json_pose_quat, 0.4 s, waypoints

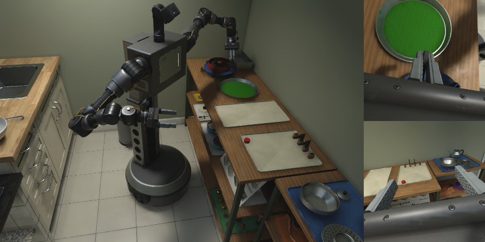R 414 -364 328, 83 56 -7, 56 -82 14, 110. L 238 699 204, 40 -51 -76, -79 -61 -1, 8. Base. Camera 962 -1142 1061, -43 66 -62, 83 56 2
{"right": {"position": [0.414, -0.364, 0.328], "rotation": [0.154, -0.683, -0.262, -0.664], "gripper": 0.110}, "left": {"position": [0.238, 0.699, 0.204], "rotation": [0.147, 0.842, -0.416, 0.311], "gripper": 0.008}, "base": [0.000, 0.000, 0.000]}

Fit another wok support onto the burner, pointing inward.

{"left": {"position": [0.187, 0.690, 0.200], "rotation": [0.213, 0.729, -0.593, 0.266], "gripper": 0.000}}
